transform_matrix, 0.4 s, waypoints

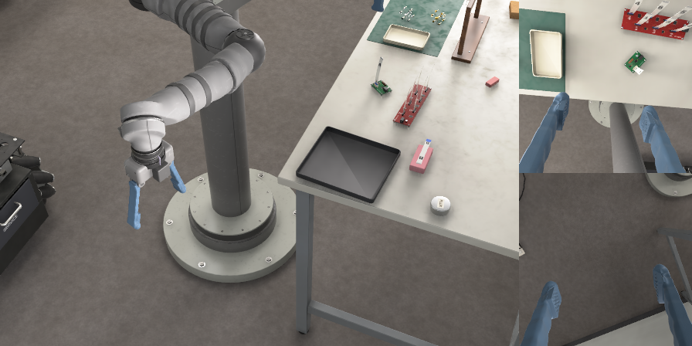R 436 -617 1003, -3 -1 -100, 0 100 -1, 122. L 399 289 1057, 0 -1 -100, 23 -97 1, 95. Camera 1344 -1219 2217, -48 49 -73, 74 67 -4
right matrix: -1.000 -0.001 -0.031 0.436 -0.001 1.000 -0.009 -0.617 0.031 -0.009 -0.999 1.003; gripper: 0.122
left matrix: 0.974 0.226 -0.003 0.399 0.226 -0.974 -0.009 0.289 -0.005 0.008 -1.000 1.057; gripper: 0.095

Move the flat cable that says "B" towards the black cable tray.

right matrix: -0.879 -0.029 -0.476 0.382 0.053 0.986 -0.158 -0.631 0.474 -0.165 -0.865 1.029; gripper: 0.042
left matrix: 0.825 0.563 -0.045 0.469 0.554 -0.822 -0.127 0.246 -0.108 0.080 -0.991 1.040; gripper: 0.030
